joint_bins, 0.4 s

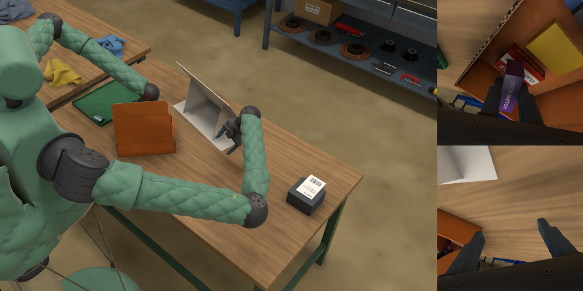R joints 55 41 -66 88 94 -85 48, 777 -173 895, -29 42 -86, -19 -91 -38, 80. L joints 88 42 -120 108 93 -83 53, 603 240 863, -38 25 -89, -24 -96 -17, 23. Torso joints 793. Base. Camera -254 -1037 2251, 53 46 -71, 66 -75 1

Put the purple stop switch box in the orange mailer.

128 128 128 128 128 128 128 185 127 123 125 119 146 122 174 27 128 128 128 128
